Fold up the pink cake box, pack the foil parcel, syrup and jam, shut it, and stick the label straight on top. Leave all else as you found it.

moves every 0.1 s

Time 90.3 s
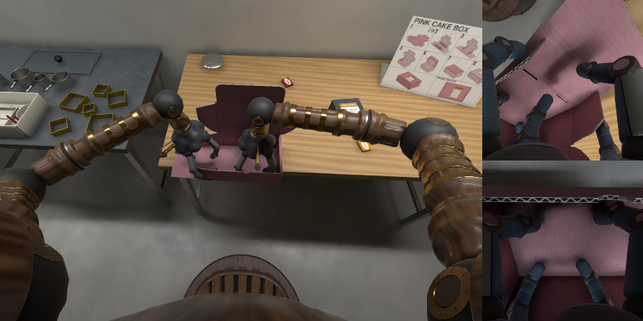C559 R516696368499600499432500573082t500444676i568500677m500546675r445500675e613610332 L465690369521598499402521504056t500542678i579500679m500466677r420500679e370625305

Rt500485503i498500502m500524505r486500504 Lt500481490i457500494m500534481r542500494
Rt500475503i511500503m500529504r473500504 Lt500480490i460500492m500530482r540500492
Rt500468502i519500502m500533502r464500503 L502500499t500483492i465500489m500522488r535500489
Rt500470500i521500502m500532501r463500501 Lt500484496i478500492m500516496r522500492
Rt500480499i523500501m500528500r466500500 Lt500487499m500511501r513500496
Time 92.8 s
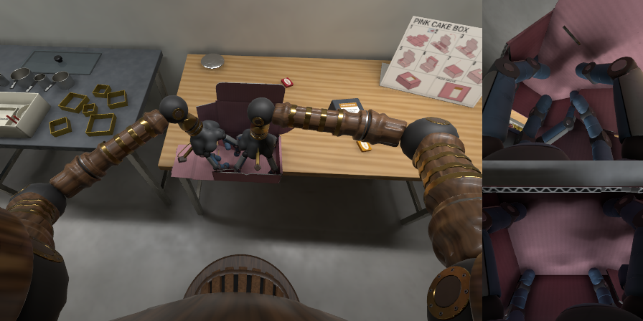C559 R516695368500600501432499574144t500419678i587500678m500582679r412499678e613610332 L488686368550586498414550504061t500540679i538500678m500460679r462500678e377636300

Rt500509500i481501501r515503501 L494465495i505498501r495499501
Ri484500501m499492500r516502501 L477460494
Rt500508500m499492500r516502501 L465464494499499500500t500502500i504500501m502494501r497500501
Ri486500501r515502501 L458477488493491498500t500503500i502502500m501496500r498501500e475493472
Rr515502501 L455493481487481495500i501502500m500497500r499501500e478505454
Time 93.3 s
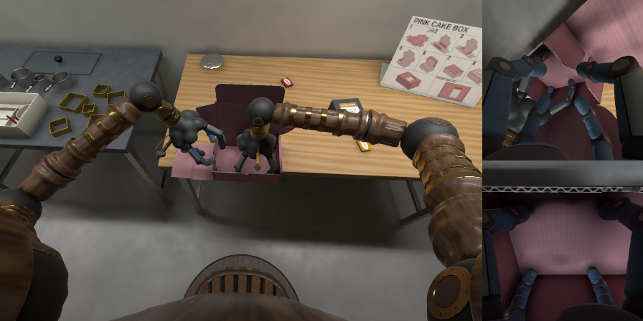C559 R516695368499600501432499573134t500424678i580500678m500578679r417500678e613610332 L473669363553585498415552492066t500543679i544499679m500457679r456499679e367630294

Rr515502501 L454503478483476494500t500504500i502502500m500496500r497501500
Rt500503500r516502501 L455507478481475494500t500502500i501501500m500498500r499501500
Rt500502500m499495500 L458513479480476495500t500505500i505500500m500495500r495500500
Rt500501500r517502501 L460519481479478495500t500502500i502500500m500498500r498500500
Rt500500501m499496500 L461522482478478494500t500506500i506500500m500494500r494500500
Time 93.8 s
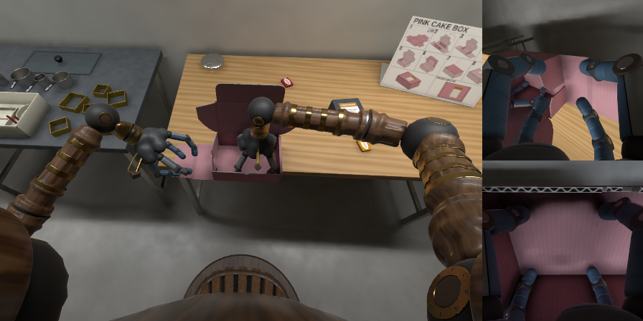C559 R516695369499600501432499573132t500425678i580500678m500577679r417500678e613610332 L453674353563578496434550444075t500548679i547500679m500453679r453500679e363638264

Rt500499501m499497501r518501502 L461524483478478495500t500501500i502500500m500498500r498500500
Rt500498501i486501502m499498501 L463525483478478495500t500506500i506500500m500494500r494500500
Rm500499500r517501501 L463525483478478495500t500501500i502500500m500498500r498500500
Rt500497500m499500500 L465527483479479495500t500507500i507500500m500494500r494500500e503503471
Rt500496500m500501500 L468530485480480495500t500501500i502500500m500499500r499500500e497496476
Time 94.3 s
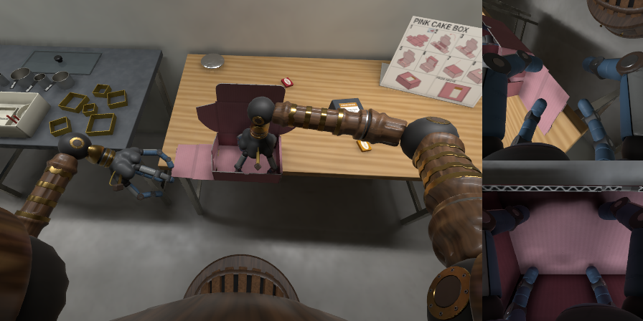C559 R516695369500600501432499573132t500424679i580500679m500576679r422500679e613610332 L432687344574567495472524407086t500553679i553500679m500447679r447500679e366641244

Rt500496500m500502500r514501501 L481539490483484495500t500506500i506500500m500494500r494500500e488487491
Ri485501501r513501501 L496546496488490496500t500505500i505500500m500495500r495500500e482482506
Rm500503500 L511532499494495498500r495500500e481480514
L522509500e480478514
Rm501503500r512501501 L520488502e479475514
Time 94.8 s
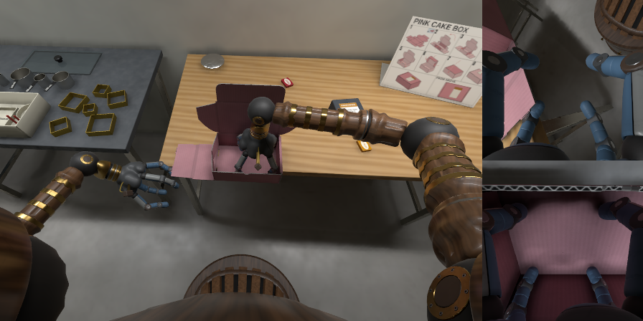C559 R517695369499600501432499573138t500420679i580500679m500578679r422500679e614610332 L433703341579561496490507401099t500560679i559500679m500441679r441500679e358632245

Rr512501501 L513473506e483479512
L509467512506504500500
Rt500500499r511500501 L509468516512510499500m501499500
L511472517521517499500
L512478515527521499500
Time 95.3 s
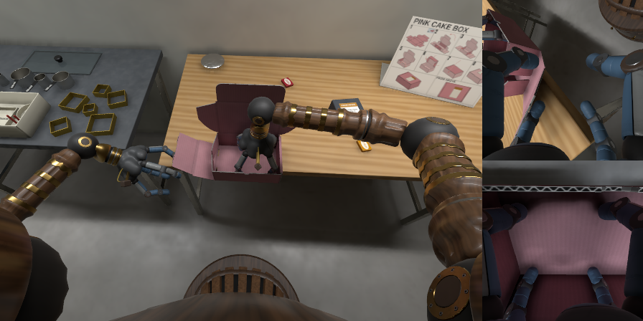C559 R516695369499600500432499573140t500420679i580500679m500580679r421500678e614610332 L438688348578562496476525406099t500560679i560500679m500441679r440500679e353626253

Ri485502501r511500502 L508487508519515499500m501498499
L504495503507506499500
Rr510500502 L501499500
hold
L501500500500499500500
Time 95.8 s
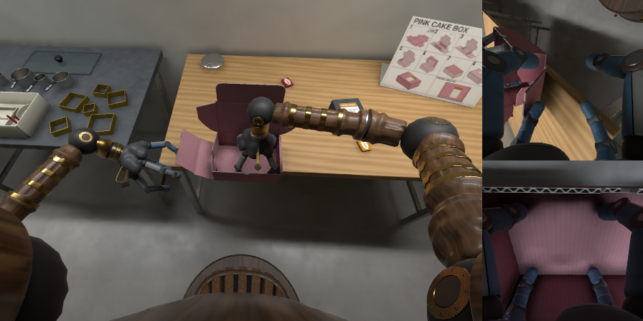C559 R516695369500600501432499573140t500420678i579500678m500580679r421500679e613610332 L439685350579562496464540416100t500560679i560500679m500440678r440500679e354627255

Ri486502502
L504497506507505500500e500499507
Rr510500502 L510492518520516500500m501499501e502500521
L518487529525520501500
L526483536518515502500
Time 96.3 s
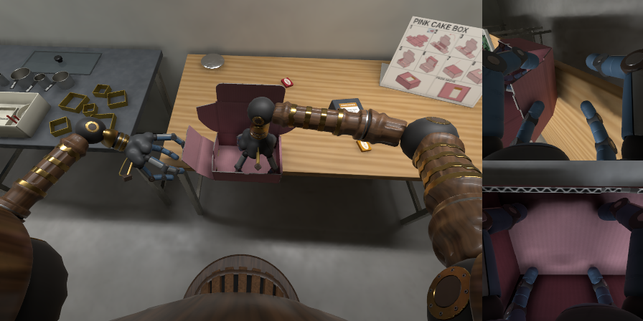C559 R516695369500600500432499573140t500420678i579500679m500580679r421500679e614610332 L443682357578563496450558435100t500560679i560500679m500440679r440500679e355628262

L530482533508506502500
Rr509500502 L528486522499498502500
L525489512494493502500e502495522
L524490509493492502500e502494519
L528492507494494501500e505497520
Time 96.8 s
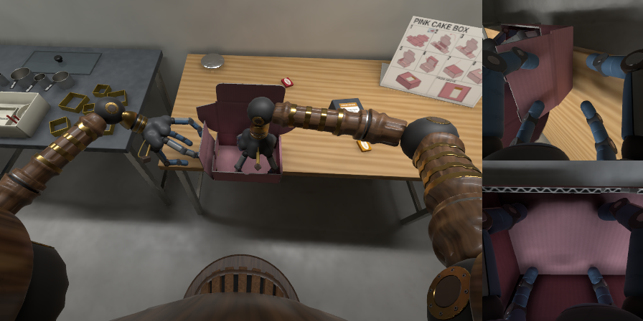C559 R516695369500600501432499573140t500420678i579500679m500580679r421500679e613610332 L459674369575566497449554433100t500560679i560500679m500440679r440500679e357625279

Rr508500502 L538496502497497501500
Ri487502502 L542501499500499502500
Ri487502501 L537506498
L529512498500500501500
L523517498500500504500m500498500e509502514
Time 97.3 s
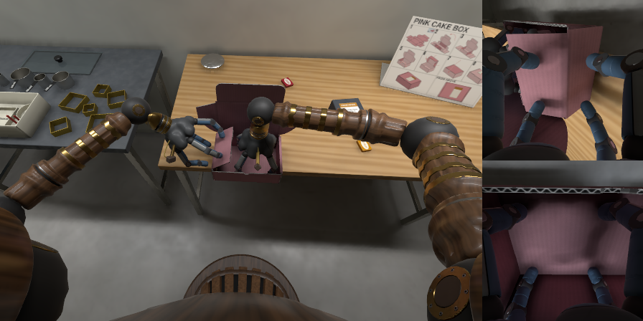C559 R516695368500600501432499573140t500420678i579500679m500580679r421500679e613610332 L476676369574567497449552432099t500560679i559501679m500441679r440500679e362628288

Rr508499501 L519520498501500509500t500497500i498499500m500502500r503500500e506494520
Ri488501501 L517519498501500514500t500493498i492500498m500509498r509500498e505487529
L513517499501500517500t500487497i482500496m500519496r518500496
L510522498501500520500t500492498i486501498m499514498r513499497
Rr507499502 L507520500501500520500t500499500i496501500m499504500r505498500
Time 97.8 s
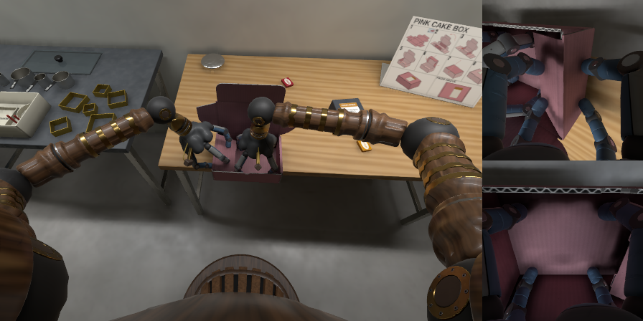C559 R516695369499600501432499573139t500420678i579500678m500579679r421500678e614610332 L482687369551586498436536432077t500550677i548499676m501453676r450502677e365621302

L505516501501501519500t500503501m499497501
Rr507500502 L503513501500501518500
Ri488502502 L501511500501500519500
L500509500501500519500m499500500
L500507500501500519500t500496500i495501500m499505500r505500500e526482536
